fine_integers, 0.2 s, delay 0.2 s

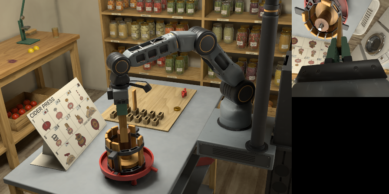R 410 399 342, 0 1 -100, -49 87 0, 9. Base. Camera -177 1420 971, 39 -81 -44, -91 -41 -5
41048,39880,34206,-7998,30328,74,923,0,0,0

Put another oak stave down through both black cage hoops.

41166,39933,31940,-8019,30397,-73,651,2,3,3
